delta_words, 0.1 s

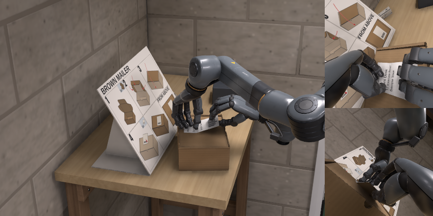R 155 662 1342, -81 54 23, -56 -83 -1, 12, tips 17 32 123, 25 60 124, 6 61 124, -14 60 121. L 79 675 1336, 11 98 -14, 60 -18 -78, 16, tips 17 -30 123, 25 -62 124, 6 -63 124, -14 -63 121. Base. Camera 773, -1 42 91, 100 2 0

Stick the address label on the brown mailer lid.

R right 0 tipaway 0 open 4t500496500i500501500m500500500r500501500 L down 3 near 1 tipaway 0 open 2t500500500i500496501m500499500r499499500 B500500500
